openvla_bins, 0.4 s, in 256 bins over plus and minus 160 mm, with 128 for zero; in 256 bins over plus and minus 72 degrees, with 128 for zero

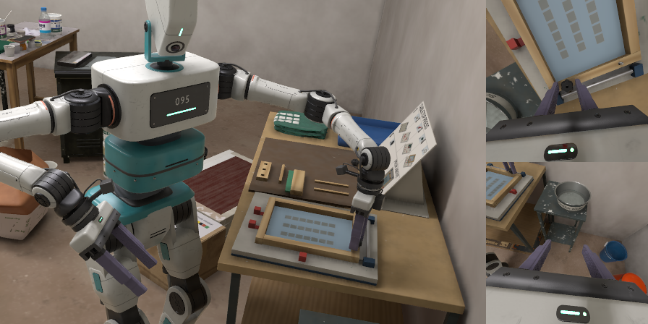R -206 236 1117, 64 72 29, -8 44 -90, 80. L 318 221 1495, -9 89 45, 45 -36 82, 42. Base. Camera 1719, 9 -89 -45

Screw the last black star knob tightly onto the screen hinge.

128 128 128 128 128 128 160 134 100 136 129 118 123 84 128 128 128
